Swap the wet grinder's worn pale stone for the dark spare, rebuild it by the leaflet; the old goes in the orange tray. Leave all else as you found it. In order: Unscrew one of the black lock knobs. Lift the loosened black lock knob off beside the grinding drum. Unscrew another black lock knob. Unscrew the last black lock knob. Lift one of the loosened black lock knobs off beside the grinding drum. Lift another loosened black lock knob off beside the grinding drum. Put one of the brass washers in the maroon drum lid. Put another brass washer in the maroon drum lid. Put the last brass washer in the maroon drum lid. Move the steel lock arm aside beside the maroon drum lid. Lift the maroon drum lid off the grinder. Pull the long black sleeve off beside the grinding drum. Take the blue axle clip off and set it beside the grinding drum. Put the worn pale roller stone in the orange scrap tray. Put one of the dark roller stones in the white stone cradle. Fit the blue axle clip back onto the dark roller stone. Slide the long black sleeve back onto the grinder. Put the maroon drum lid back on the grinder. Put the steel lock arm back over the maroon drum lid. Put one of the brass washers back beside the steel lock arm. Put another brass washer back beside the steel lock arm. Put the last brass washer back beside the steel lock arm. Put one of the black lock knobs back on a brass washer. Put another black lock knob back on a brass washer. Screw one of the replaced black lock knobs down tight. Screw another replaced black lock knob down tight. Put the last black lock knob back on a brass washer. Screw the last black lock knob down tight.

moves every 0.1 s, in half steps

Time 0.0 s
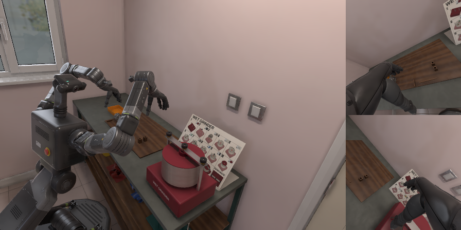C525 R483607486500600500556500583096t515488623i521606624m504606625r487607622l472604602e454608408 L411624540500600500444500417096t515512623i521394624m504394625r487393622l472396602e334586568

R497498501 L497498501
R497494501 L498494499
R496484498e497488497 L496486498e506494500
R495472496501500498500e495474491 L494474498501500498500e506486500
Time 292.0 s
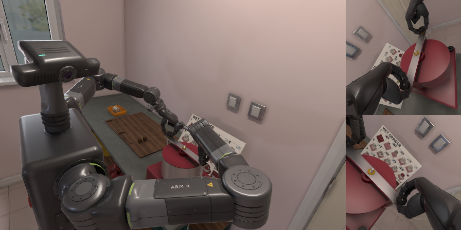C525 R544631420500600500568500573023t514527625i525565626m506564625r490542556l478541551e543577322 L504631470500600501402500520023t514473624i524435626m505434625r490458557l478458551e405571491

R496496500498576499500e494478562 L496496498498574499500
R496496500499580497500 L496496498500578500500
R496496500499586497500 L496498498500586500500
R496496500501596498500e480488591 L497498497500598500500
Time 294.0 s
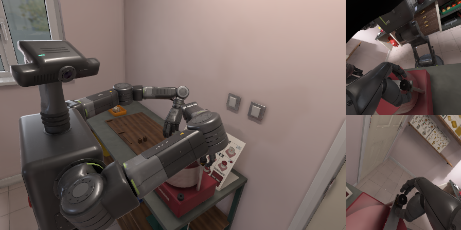C525 R543631420500600499561499421045t514517624i524577626m506577625r490540563l478540556e528565364 L504631470500600500535500594044t515483624i524424626m506424625r490460564l479461558e442585480

Rm500499500r500500502 Lr500500502l500500502
Rr500500502l500500502 Lr500500502
R499494497r500500502 L499494497
R499480497l501500501 L499480497
R497466497500496500500i499499500 L497464497501496498500
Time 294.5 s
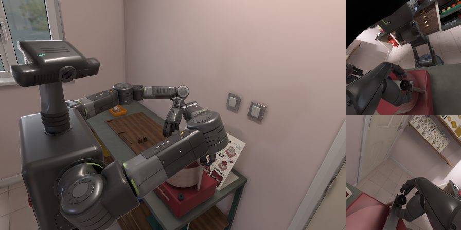C525 R543630420500600499561499421044t515517624i524577626m506576625r490540565l478540559e528565364 L504630470500600500535500594044t515483624i524424626m506424625r490460566l479461559e442584479

R486464488500478500500 L487458501501478498500
R471470475500458500500l500499500 L475462509500456500500
R457482467502438501500e504448443 L463472515500436500500e415488543
R449494462500424500500e501444434 L458482517500422500500e392490547
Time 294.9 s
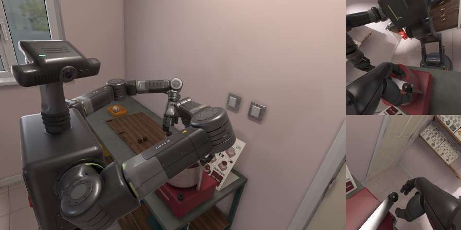C525 R538624416500600500582500442044t515517624i523576626m506576625r490540566l478539559e529556355 L500622472500600501505499600044t515483624i524424626m506424625r490460566l479461559e430581486

R446498458500422500500e509464430 L454486518498418499500e384494541
R448500459499420502500e517482427 L456488519498416499500e382496529
R454508464499420502500e524506426 L458488517500416500500e384494519
R462518467499426502500e525522433 L458490517500418500500e390494509
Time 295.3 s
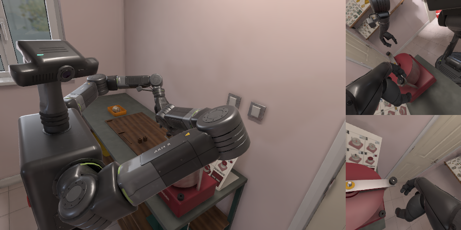C525 R527625408501600500600499500044t515517624i523576626m506576625r490540566l478539559e532552339 L490620477500600501445499583044t515483624i524424626m506424625r490460566l479461559e404579493

R474540474499454502500 L458488517498418499500e393494502
R483562484500482500500 L457488519498414499500e398494495
R490582494 L457490519500416500500e413496490
R497596497 L456488519500416500500e421498487
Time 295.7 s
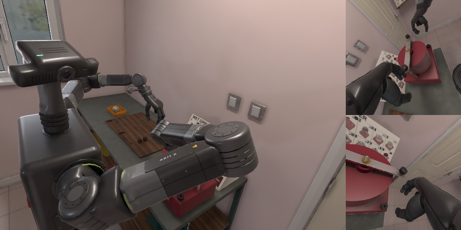C525 R522638404501600499598500522044t515517624i523576626m506576625r490540566l478539559e536559338 L481618481500600500406500534044t515483624i524424626m506424625r490460566l479461559e382578492

R499598497 L458486517500418500500e434498486
R500596496502500501500 L463488515500426500500
R502580494 L478492506500454500500
R502560496
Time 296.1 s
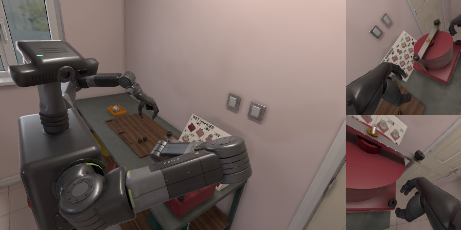C525 R522658404500600499598500522044t515517624i523576626m506576625r490540566l478539559e539572344 L473616485501600500401501484044t515483624i524424626m506424625r490460566l479461559e372578490

R501532498
L501498498
hold
hold
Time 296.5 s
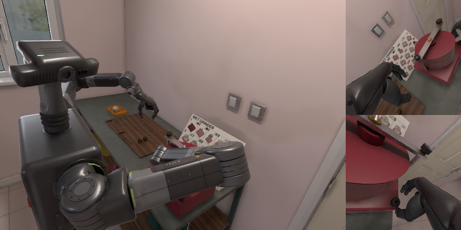C525 R523663404500600500598500521044t515517624i523576626m506576625r490540566l478539559e540575345 L473616485500600500401500483044t515483624i524424626m506424625r490460566l479461559e372578490

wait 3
L500498496
hold
L500496496
hold
hold
R499522497e500512511
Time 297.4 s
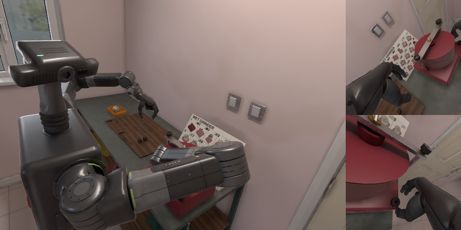C525 R523663404500600500598500521044t515517624i523576626m506576625r490540566l478539559e540575345 L473616485500600500401500484044t515483624i524424626m506424625r490460566l479461559e372578490

R496544498e501526518
R498546499e498530521
R498534499
R499518497
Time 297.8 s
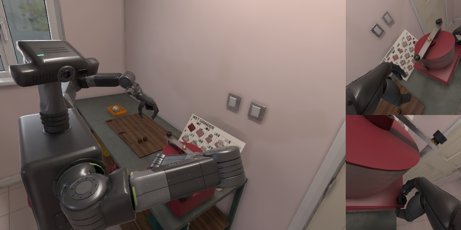C525 R522672405500600499598500521044t515517624i523576626m506576625r490540566l478539559e539581349 L473616485500600500401500484044t515483624i524424626m506424625r490460566l479461559e372578490

L500496496
hold
Rt500503500i500497500m500497500
Rt500505500i500495500m500495500
Ri500495500
